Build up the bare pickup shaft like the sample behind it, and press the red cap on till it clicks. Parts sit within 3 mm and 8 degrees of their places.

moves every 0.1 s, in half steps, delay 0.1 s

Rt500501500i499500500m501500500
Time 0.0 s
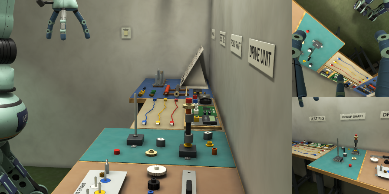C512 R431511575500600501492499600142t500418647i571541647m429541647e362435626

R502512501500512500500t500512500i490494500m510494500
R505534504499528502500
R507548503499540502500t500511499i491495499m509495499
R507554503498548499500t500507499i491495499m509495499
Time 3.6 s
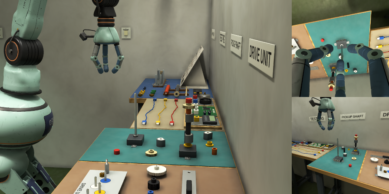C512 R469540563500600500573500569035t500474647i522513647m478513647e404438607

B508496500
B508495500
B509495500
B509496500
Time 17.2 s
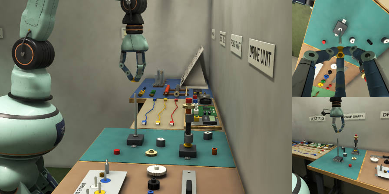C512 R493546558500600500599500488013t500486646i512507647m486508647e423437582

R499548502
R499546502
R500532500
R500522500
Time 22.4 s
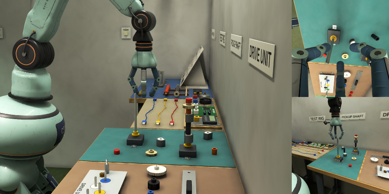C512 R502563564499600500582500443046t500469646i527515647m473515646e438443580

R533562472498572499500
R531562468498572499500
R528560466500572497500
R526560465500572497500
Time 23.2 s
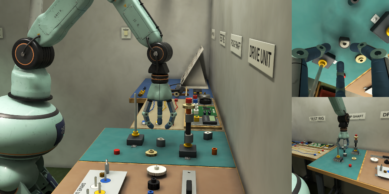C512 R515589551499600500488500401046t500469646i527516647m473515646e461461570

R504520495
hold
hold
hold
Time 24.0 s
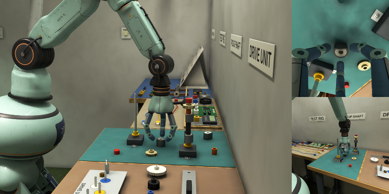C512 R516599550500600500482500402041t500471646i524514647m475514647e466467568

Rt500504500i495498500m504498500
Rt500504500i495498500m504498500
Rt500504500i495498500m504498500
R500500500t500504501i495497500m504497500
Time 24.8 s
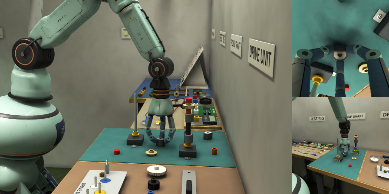C512 R516600550500600500482500402030t500476646i519511646m480511646e466468568

R500476500500496500500m512494495
R500458500500480500500
R498444499500460500500
R498438499500440500500
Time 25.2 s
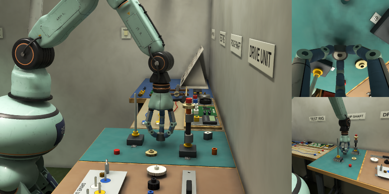C512 R516592550500600500497500400029t500477646i518511646m480511646e462463569

R497440500500428500500
R496442502500426503500
R493440502500424503500
R491442505500424500500
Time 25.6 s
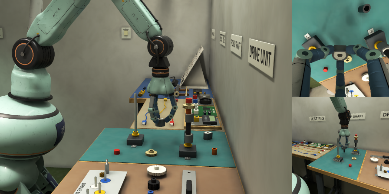C512 R515580550500600500544500410029t500477646i518511646m480511646e457458571

R486442504500424500500
R482444506499424502500
R481446508499424502500
R477448510502426501500
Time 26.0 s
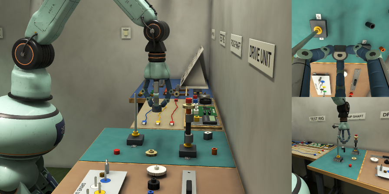C512 R511566552501600499589499455029t500477646i518511646m480511646e447449575

R471450510502424501500
R468452510499424502500
R467452512499424502500i489492495
R466454514500424503500
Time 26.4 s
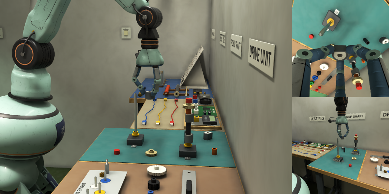C512 R505555554501600500599499510029t500477646i519511646m480511646e437443578

R464454512500424503500
R464454512500424500500
R464456512500426500500
R467462512500436503500
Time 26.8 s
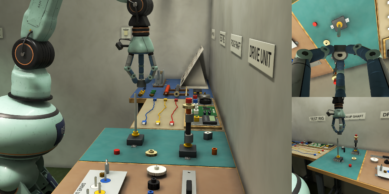C512 R497546557501600500578499562029t500477646i519510646m481511646e426438582

R474468510500446503500
R485482506499468502500
R496494502
hold
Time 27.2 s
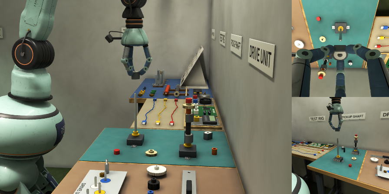C512 R493541558500600499560500580029t500477646i519510646m481511646e421437583

hold
R498524499502500501500
R497546500
R499550502
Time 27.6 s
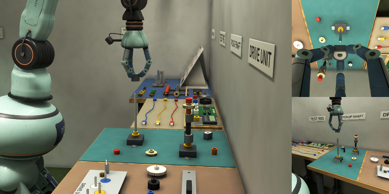C512 R493545558500600500560500580029t500477646i519510646m481511646e422437583

R502538501i488493495m510493496
R500526500
R500518500
R500512500
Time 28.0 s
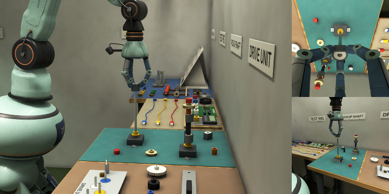C512 R493553558500600500560500580029t500477646i518510646m480511646e427439581

R500510500
R500510500
R500512500
R500516500
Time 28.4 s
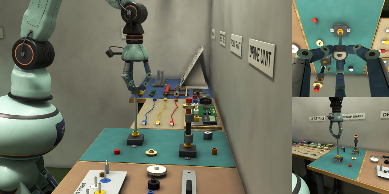C512 R493555558500600500560500580029t500477646i518511646m480511646e428439581

R500522500
R500530500
R500538500497500497500
R499544502485498493500
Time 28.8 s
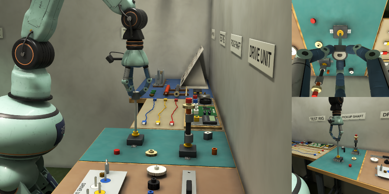C512 R493561558500600499560501580029t500477646i518511646m480511646e432441580

R497546503472496487500
R496546505466494485500
R497546503466494485500
R499548504467496486500i491492496m513494494
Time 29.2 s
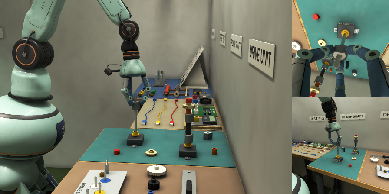C512 R492571558510597477558513581029t500477646i517511645m479510647e434441583

R499546504470496486500
R499546502471494485500
R499552502470494483500i493493497m513495494
R503560503479498488500
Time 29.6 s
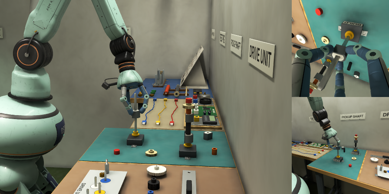C512 R492580559521588458557524579031t500476646i519511646m478510647e442446587

R504566501
R504556498497500497500i491493497m514497495
R504542498
R503526500
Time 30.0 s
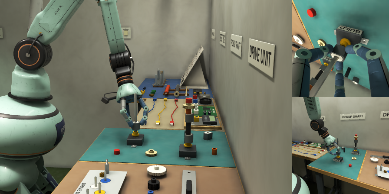C512 R492591559523586455557526578030t500474647i519509645m479510646e454453588

hold
Rt500513495i494495498
hold
Rt500512496i495496499m513497495
Rt500505498i498498500m506498498
Rt500499500i500500501m499500500
Rt500498500i502501500m498501500
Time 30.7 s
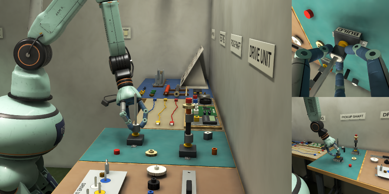C512 R492592559523586455557526578030t500474647i518509645m479510646e454454588

Rt500501500i501501500m500501500
R504488495t500499500i502501500m499501500
R503466497t500497500i503502501m497502500
R501450498t500496500i503501500
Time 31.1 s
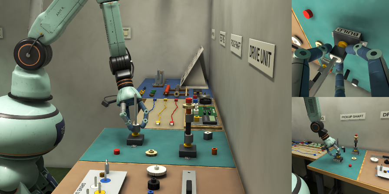C512 R492592559523586454557526578035t500472647i520510645m477511647e454454588

R500444500t500498500
R498442499506500505500t500501500
R498442496517500511500i502502501m499502500
R501440493523500513500i503503501
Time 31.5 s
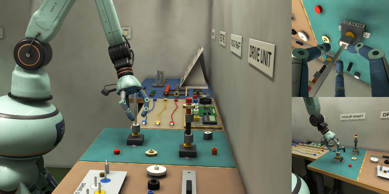C512 R492580559523587456557525579041t500469647i523511645m474512647e443446587

R501442493527500514500
R501444496529500515500i502502501m500501500
R503444497529500515500m500501500
R502438494532500518500
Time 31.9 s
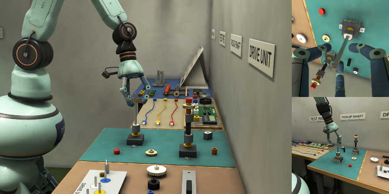C512 R492567558514595473555515582043t500470647i525514646m474514647e430440584

R505426491539500522500
R525454495536500516500
R555508498519500508500t500502500i499500500m501500500
R577552501505502504500t500506500i495498500m504498500
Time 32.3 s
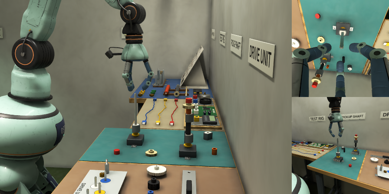C512 R495554557502600498554501584044t500470647i526515647m474515647e428439581

R585564500500504500500
R585566500498504499500t500505500i495497500m504497500
R585568500498504499500t500503499i498498499m502499499
R585568500500506497500t500506498i494496498m507496498
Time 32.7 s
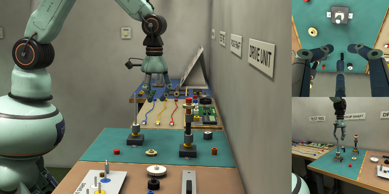C512 R514568558499600500556500583033t500476647i521512647m478513647e452453576

R587568498t500501500i499500500m502499500
R584570498498504499500t500499501
R580572500498504499500t500497501i502501501
R562562499
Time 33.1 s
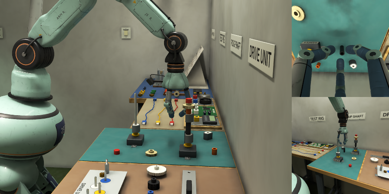C512 R533583558499600500559501581028t500478647i519511646m481511646e468469573

R537546499500502497500
R516528500
R504512501
R500504500500500500500
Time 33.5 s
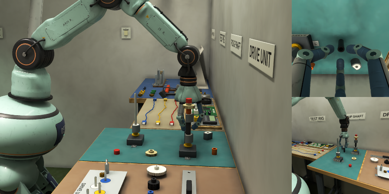C512 R540592557500600500560500580030t500477647i520511646m480511646e473475573

R500500500
hold
hold
R499512502
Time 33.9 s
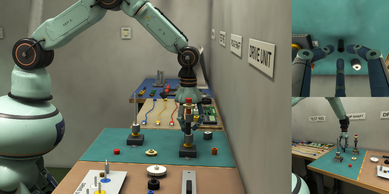C512 R540592558500600500560500580030t500477647i520511646m480511646e473475572

R496530502t500502500i499500500m501500500
R496534502t500505500i496498500m504498500
R499524502t500505500
R500510500t500505500i496498500m504498500
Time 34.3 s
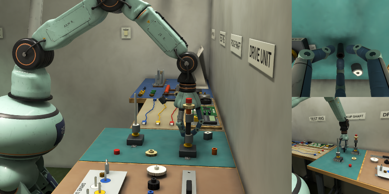C512 R539597558500600500560500580025t500480647i518510647m482510646e474478572

R500502500t500505500i496498500m504498500
Rt500505500i496498500m504498500
Rt500505500i496497500m504497500
Rt500505500i496497500m504497500
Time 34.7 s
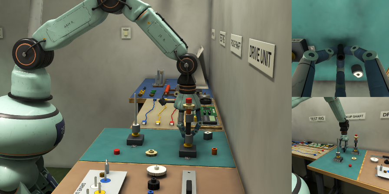C512 R539598558500600500560500580015t500486647i514508647m486508647e475478572

Rt500503498i497498498m503498498
Rt500507496i492495495m508495495
R500496500t500510494i487493492m513492492
R498486499t500511494i487492492m513492492
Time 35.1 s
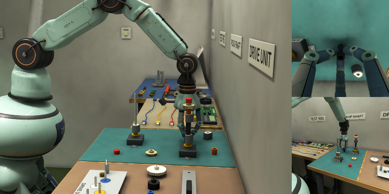C512 R539598558500600500560500580012t500487646i512507646m488507646e475478572

R487464500
R469442500t500510495i487493493
R450428501
R438424501
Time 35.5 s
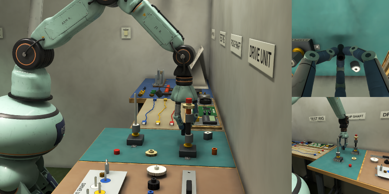C512 R535588558500600500560500580011t500488646i512507646m488507646e471472573

R432424501
R430424500
R429424499
R429426499
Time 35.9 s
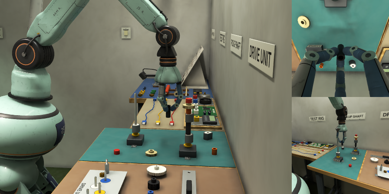C512 R520572558501600500560500580011t500488646i512507646m488507646e456456575

R429424502
R429426502
R430426500
R433428500
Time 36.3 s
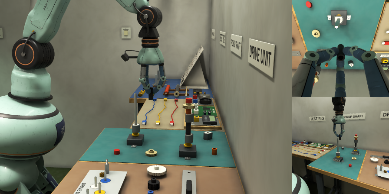C512 R503554558501600500560500580011t500488646i512507646m488507646e434442580

R440438501
R456456500
R474476500
R490490500
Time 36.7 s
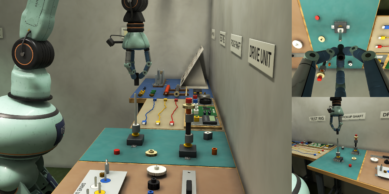C512 R494544558501600500560500580011t500488646i512507646m488507646e423437583

R500498500
hold
hold
hold
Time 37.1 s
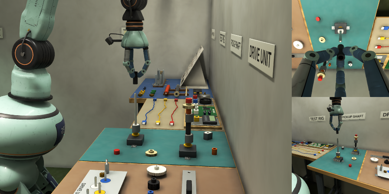C512 R493543558500600500560500580011t500488646i512507646m488507646e422437583

R498526499
R497550497
R498542499
R500524500
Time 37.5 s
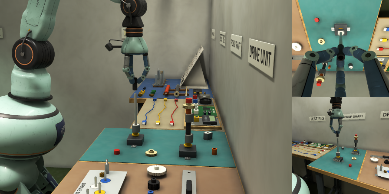C512 R493550557500600500560500580011t500488646i512507646m488507646e424438582

R500512500
R500512500
R500516500
R500524500m513493493
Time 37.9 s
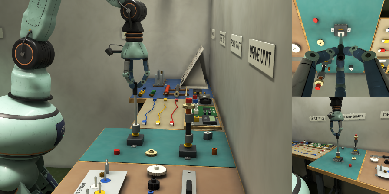C512 R493553558500600500560500580011t500488646i512507646m488507646e426439581

R500544500
R500564500
R500574500
R500576500
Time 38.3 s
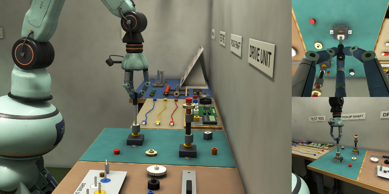C512 R493564558500600500560500580011t500488646i512507646m488507646e432441580

R502574501
R500568500
R500544500
R500520500
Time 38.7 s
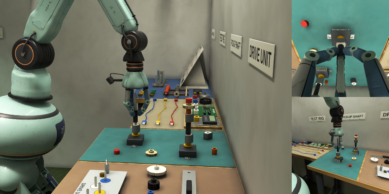C512 R493579557499600500560500580011t500488646i512507646m488508646e443446576

hold
hold
hold
Rt500507497i490494495m510495495
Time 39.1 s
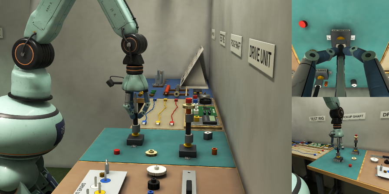C512 R493580557500600500560500580011t500488646i512507646m488508646e444447576

Rt500502499i497498498m503498498
Rt500499500i501501500m499500500
Rt500497500i503502500m497501500
Rt500496500i503502500m497502500
hold
